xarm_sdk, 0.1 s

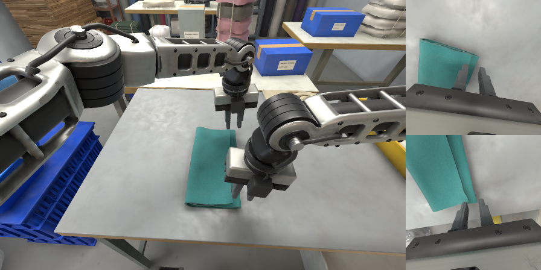R 300 -74 801, 0 10 -100, -6 -99 -10, 23. L 523 -70 802, 2 -8 -100, 9 -99 9, 23. Base. Head 3 46. Camera 121 4 1163, 70 4 -72, 5 -100 0
right.set_servo_cartesian([299.7, -74.3, 800.9, -174.4, 0.3, -3.2])
right.set_gripper_position(176)
left.set_servo_cartesian([522.9, -69.7, 802.5, 175.1, -0.5, 5.3])
left.set_gripper_position(175)
base.move(0.0, 0.0, 0.0)
head.move(2.9, 45.8)

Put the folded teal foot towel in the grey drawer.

right.set_servo_cartesian([299.7, -73.7, 800.9, -174.5, 0.6, -4.5])
left.set_servo_cartesian([522.9, -68.5, 802.3, 175.2, -0.2, 6.3])
head.move(2.8, 45.8)
